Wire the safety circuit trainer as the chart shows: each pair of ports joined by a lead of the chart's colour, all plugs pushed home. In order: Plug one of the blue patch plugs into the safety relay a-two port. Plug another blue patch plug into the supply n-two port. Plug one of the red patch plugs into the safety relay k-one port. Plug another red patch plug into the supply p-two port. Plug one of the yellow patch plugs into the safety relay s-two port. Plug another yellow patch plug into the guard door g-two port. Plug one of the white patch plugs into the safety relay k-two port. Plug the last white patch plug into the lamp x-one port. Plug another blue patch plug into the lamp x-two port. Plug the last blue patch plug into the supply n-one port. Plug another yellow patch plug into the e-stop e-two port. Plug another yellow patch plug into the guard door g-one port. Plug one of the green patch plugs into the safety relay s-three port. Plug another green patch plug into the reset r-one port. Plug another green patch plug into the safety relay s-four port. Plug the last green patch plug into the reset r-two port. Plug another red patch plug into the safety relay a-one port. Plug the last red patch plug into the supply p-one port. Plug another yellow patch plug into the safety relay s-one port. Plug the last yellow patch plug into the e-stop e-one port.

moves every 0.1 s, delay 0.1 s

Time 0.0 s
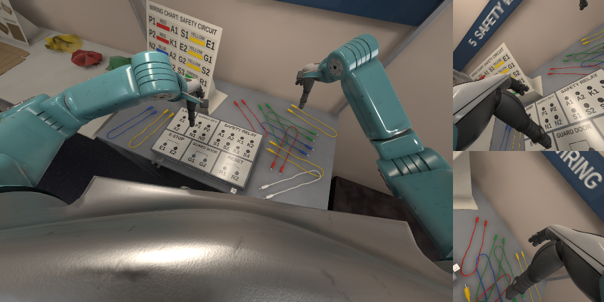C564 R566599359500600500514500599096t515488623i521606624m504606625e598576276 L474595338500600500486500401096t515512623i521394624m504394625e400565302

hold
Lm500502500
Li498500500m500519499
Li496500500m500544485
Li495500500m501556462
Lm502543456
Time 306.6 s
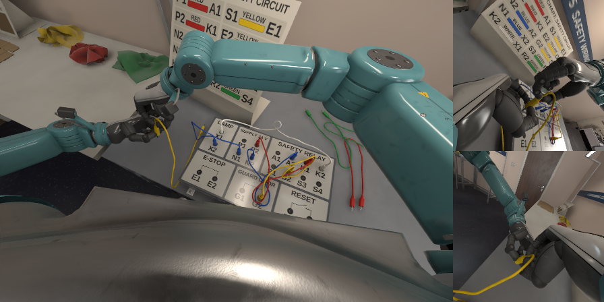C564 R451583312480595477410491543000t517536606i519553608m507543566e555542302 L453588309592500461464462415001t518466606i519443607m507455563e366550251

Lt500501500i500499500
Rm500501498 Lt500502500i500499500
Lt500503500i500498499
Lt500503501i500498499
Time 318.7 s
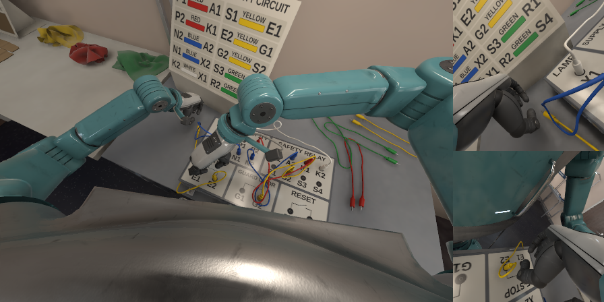C564 R489595285499600500407499463009t517530607i518565608m507544574e582543298 L468615345499600500449500414009t517470606i518436607m507456574e396579285

L501502504500519499500
L502503503500519500500
L502504502500520500500
L502504501500520500500
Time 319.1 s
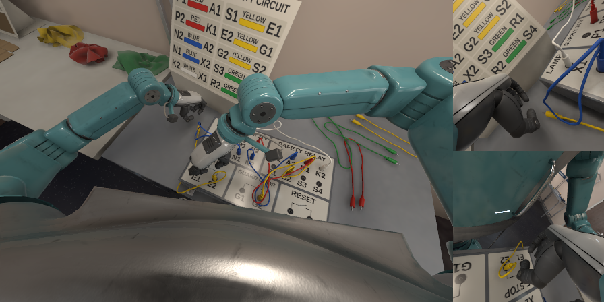C564 R489595285499600500407499463009t517530607i518565608m507544574e582543298 L469616347500600500427500431009t517470606i518436607m507456574e394575287

L502504501500519500500
L502504501500519500500
L502505501500519500500
L502505501500519500500
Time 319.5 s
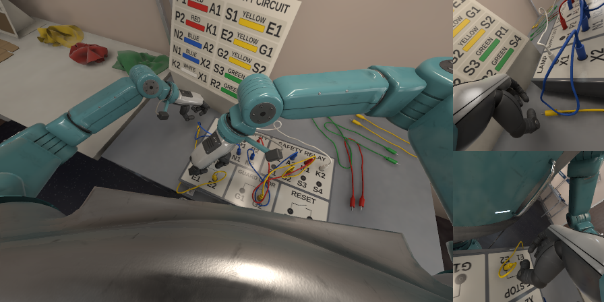C564 R489595285499600500407499463009t517530607i518565608m507544574e582543298 L470617347500600500411500455009t517470606i518436607m507456574e395573290

L503505500499520500500
L502504500500520500500
L502504500500519500500
L501505500500519500500
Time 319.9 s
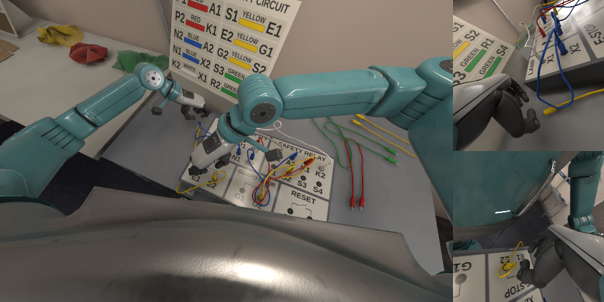C564 R489595285499600500407499463009t517530607i518565608m507544574e582543298 L470619347500600500402500479009t517470606i518436607m507456574e399573293

L502505500500519500500
L501505500500519500500
L501504500500515500500
L500502500500509500500
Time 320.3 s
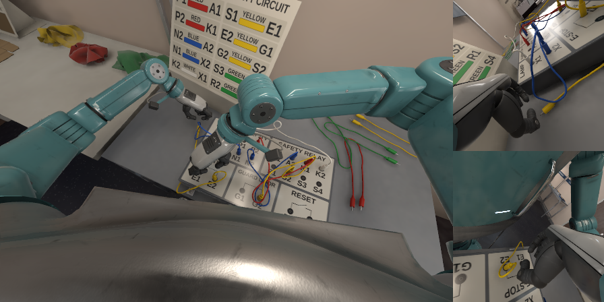C564 R489595285499600500407499463009t517530607i518565608m507544574e582543298 L471622347500600500401500511009t517470606i518436607m507456574e404573297

L500501500500505501500
hold
hold
hold
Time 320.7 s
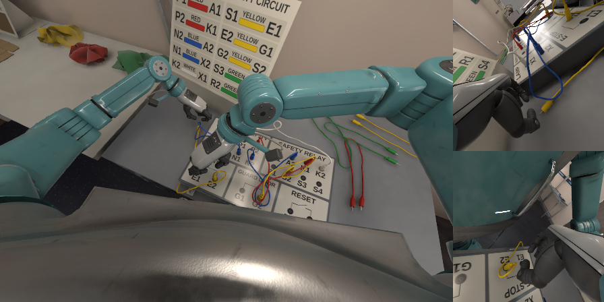C564 R489595285499600500407499463009t517530607i518565608m507544574e582543298 L471622348500600500402500520009t517470606i518436607m507456574e407572299

L498504497500496500500
L497509494500493499500
L496512493500492499500
L496514495501491500500
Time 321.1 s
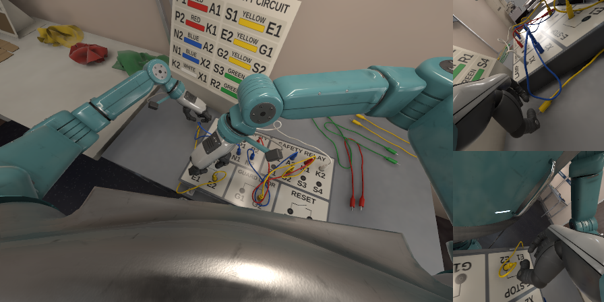C564 R489595285499600500407499463009t517530607i518565608m507544574e582543298 L471624346500600500401500515009t517470606i518436607m507456574e405574297

L497515496501493500500
L498515497500495500500
L499513498
L500510499
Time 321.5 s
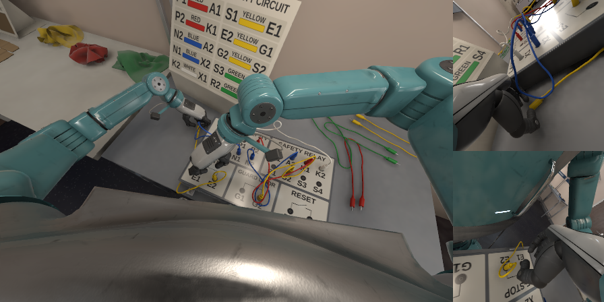C564 R489595285499600500407499463009t517530607i518565608m507544574e582543298 L469630345500600501400500505009t517470606i518436607m507456574e402576293

L500505500
hold
hold
R497497501502499500500t500499500i500501500 Lt500497500i500502501
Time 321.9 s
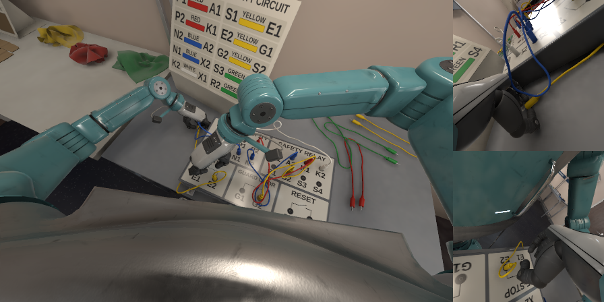C564 R489595285499600500407499463009t517530607i518565608m507544574e582543298 L469633344500600500400500505009t517470606i518436607m507456574e403577293

R494494502504498500500 Lt500495500i500504501
R492493503504497500500
R492493503504497500500t500499500 Li501505500
R490493504506497501500 Li501505500
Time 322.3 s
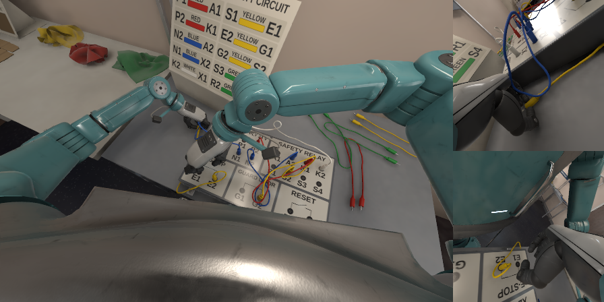C564 R486592287499600505408501460011t517529607i518566608m507544574e580542299 L469633344500600500400500505003t517466607i518440608m507456574e403577293

R488492505507497501500 Lt500503500i500501500
R487491505507496501500 L497499500t501500498i500502498m500500499
R487491505507496501500 L494497501t501496497i500504497m500500497
R486491505508496501500 L490494502t501493497i501505497
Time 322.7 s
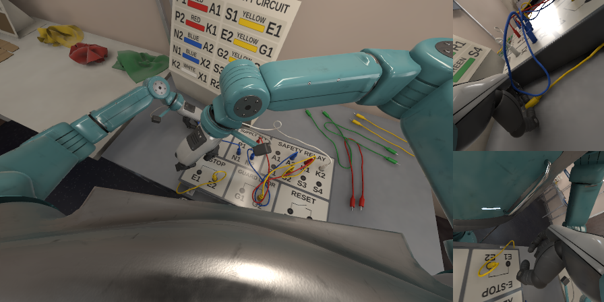C564 R481589289497599514410504456011t517529606i518566608m507544574e575538300 L468632344500600500400500505004t517467606i518442607m507456574e402577293

R486491506508496501500 L484492503m500500497
R486491506507496501500 L476489503t501494498i501506498m500500497
R486492505507496502500e488490502 L472486503499500500500m500500497
R486492506508496502500 L476485500495500502500m500500497
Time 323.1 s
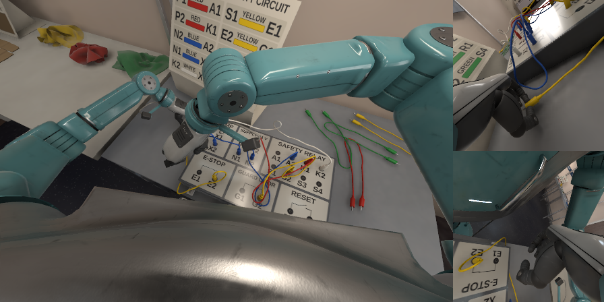C564 R475585292494597525413508451011t517529606i518566608m507544574e569535302 L460628345500600500400500504001t518465605i519443607m507456570e398575291

R486492506508495502500 L483485495490501504500t500494497i501507497m500500497
R487492505507495502500 L489482489486501506500
R487493506507496502500 L491480485484501507500m500500497e501486511
R486493505507496502500 L493479482483500508500
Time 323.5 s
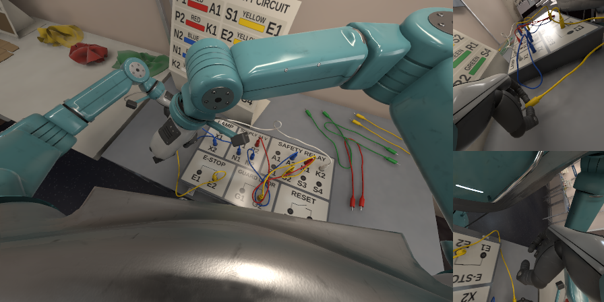C564 R469581294490593535416511446011t517528606i518566608m507544574e564531302 L453621342494599485400495506001t517465606i518443608m507456566e396570293

R486493506507496502500 L494478480482500508500
R486493506507495502500 L496479479482500508500m500499498
R487493506507495502500 L497479479483499508500
R487493506507495502500 L498479479483499508500
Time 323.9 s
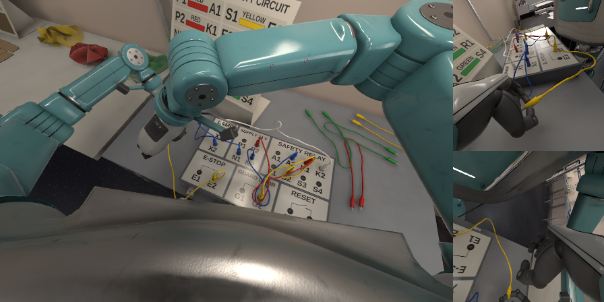C564 R463578297485589543420514442011t517529606i518566608m507544574e559530303 L450612332483590461401485508001t517465606i518443608m507456564e397566297

R486494506507496502500 L499479479483498508500
R486495506507496503500 L499480478483498508500
R486495506507495503500 L499481478484498508500e499492504
R487495507507495502500 L499481478484497508500e497488504
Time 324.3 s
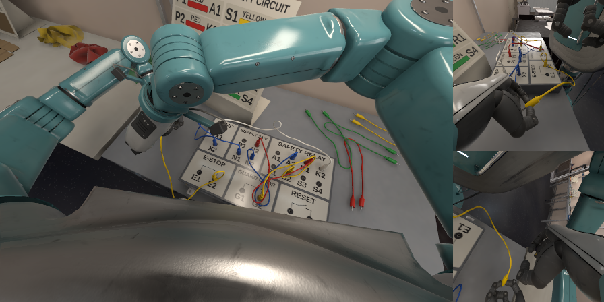C564 R457576300479583551423518439011t517529606i518566608m507544574e555528302 L449602322474576440404476510001t517465606i518443608m507455563e398564299

R488495506506496502500 L499480478484496508500e495487503
R491497505504497502500 L500480478484496508500e495488502
R493499504503497502500 L500481479485496508500e496492501
R495500504503498501500 L500486484488497506500e497495500
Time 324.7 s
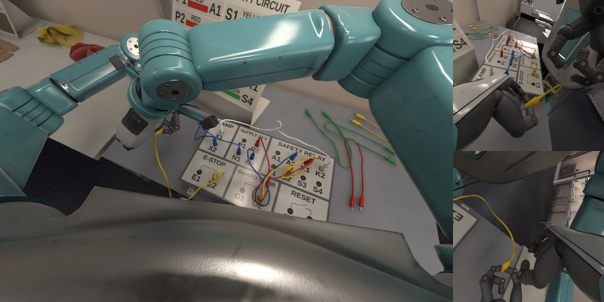C564 R452574303473579556426521436011t517529606i518566608m507544574e552528302 L449593312470557423407466512001t517465606i518443608m507455563e396559300

R496501504503498501500 L500491489492498504500e497496500
R497501503 L500495494496499502500e498495501
L500498498498499501500e498495501
hold
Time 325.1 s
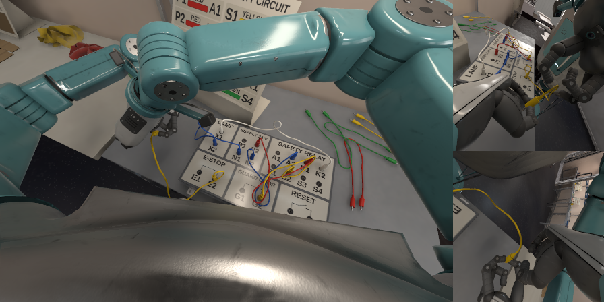C564 R450574304471576558428522435011t517528606i518566608m507544574e551528302 L449589308469547417408463513001t517465606i518443608m507455563e394556300

hold
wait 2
R500501500
R499504502502501500500
R499508503504502499500
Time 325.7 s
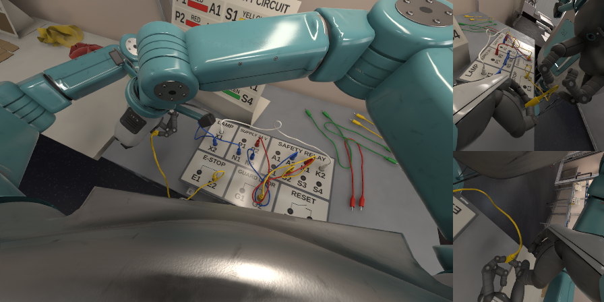C564 R450574304471577558427522435011t517529606i518566608m507544574e551528302 L449589308470546417408463513001t517465606i518443608m507455563e394556300

R499512502505503498500
R499513501505503498500e492506499
R499513501504503498500e493511499 Lt501494498
R499512501503502499500e494514499
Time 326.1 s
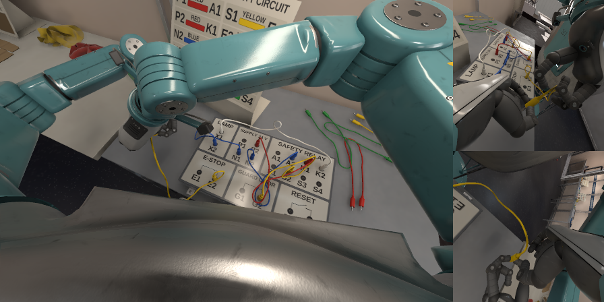C564 R450578305474574563426527438011t517528606i518566608m507544574e548529302 L449589308470546417408463513001t517465606i518443608m507455563e394555300

R499510502502501499500e498514500
R499508503e499513500
hold
hold
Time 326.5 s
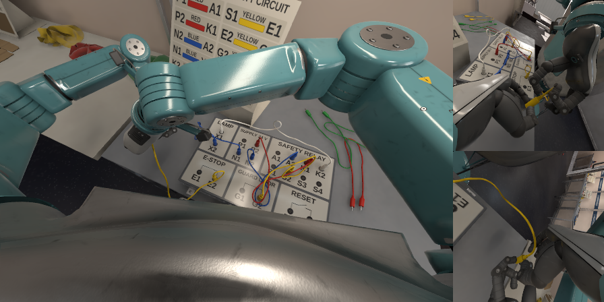C564 R450583306477572566425530441011t517528606i518566608m507544574e547535302 L449589308470546417408463513002t517466606i518443608m507455563e394556300

hold
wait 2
Rt500503500i500497500
Rt500505500i500495500
Ri500495500
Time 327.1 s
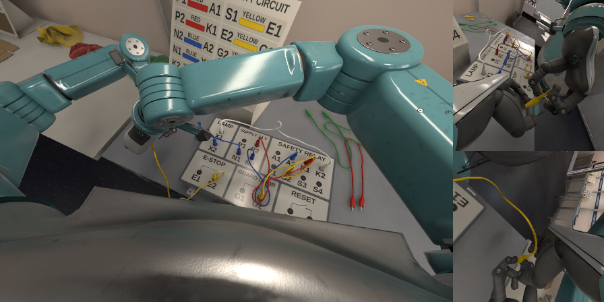C564 R449583307477572566425530441010t517529606i518565608m507544574e547536302 L449589308470546417408463513002t518466606i518443608m507455563e394556300

Ri501495500
Ri501495500
Rt500501500i501495500
Rt500502500i500495500
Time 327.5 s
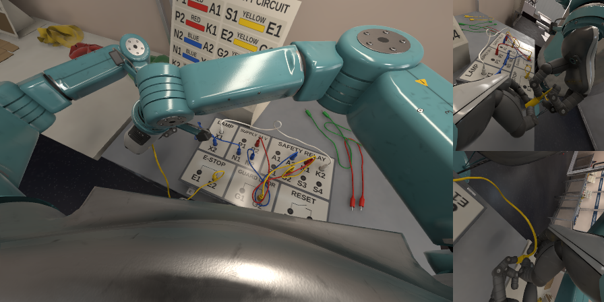C564 R450583307477572566425530441003t517534607i518559608m507544574e547536302 L449589308470546417408463513002t518466606i518443608m507455563e394556300

Rt500503500i500495500
Rt500503500i500495500
Rt500499499i500499499
Rt501504497i501495497m500500499
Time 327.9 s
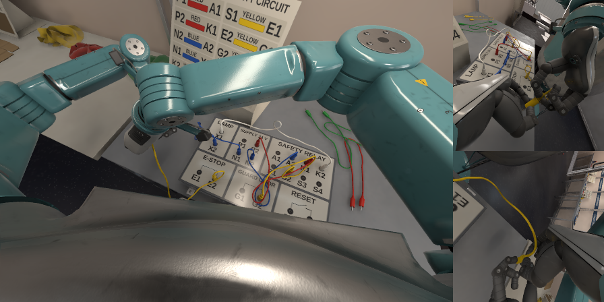C564 R450583307477572566425530441000t517535607i519554609m507544574e547536302 L449589308470546417408463513002t517466606i518443608m507455563e394556300

Rt501508495i502492495m500500497
Rt501508496
Rt501505498i501494497m500500497
Rm500500497
